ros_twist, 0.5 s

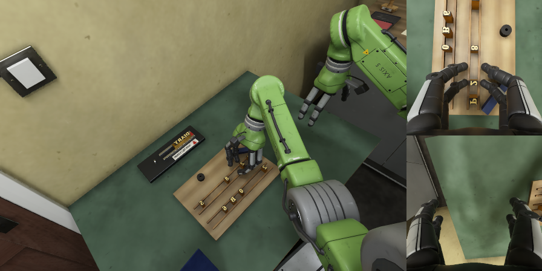R 421 -184 130, 0 0 -100, 0 100 0, 126, tips 18 -74 147, 18 74 147, -18 74 147, -18 -74 147. L 470 112 42, -6 45 -89, 99 13 0, 23, tips 18 20 146, 18 -19 147, -18 -20 147, -18 20 147. Base. Camera 170 338 703, 56 -25 -79, -57 -81 -16

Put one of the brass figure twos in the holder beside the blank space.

right_twist: {linear: {x: 0.000, y: 0.000, z: 0.000}, angular: {x: 0.00, y: 0.00, z: 0.00}}
right_gripper: {position: 0.126}
right_thumb: {thumb_x: 0.000, thumb_y: 0.000, thumb_z: 0.000}
right_index: {index_x: 0.000, index_y: 0.000, index_z: 0.000}
right_middle: {middle_x: 0.000, middle_y: 0.000, middle_z: 0.000}
right_ring: {ring_x: 0.000, ring_y: 0.000, ring_z: 0.000}
left_twist: {linear: {x: 0.000, y: 0.000, z: 0.000}, angular: {x: 0.00, y: 0.00, z: 0.00}}
left_gripper: {position: 0.011}
left_thumb: {thumb_x: 0.000, thumb_y: -0.011, thumb_z: 0.000}
left_index: {index_x: 0.000, index_y: 0.014, index_z: 0.001}
left_middle: {middle_x: 0.000, middle_y: 0.017, middle_z: 0.000}
left_ring: {ring_x: 0.000, ring_y: -0.015, ring_z: 0.001}
cmd_vel: {linear: {x: 0.000, y: 0.000}, angular: {z: 0.000}}
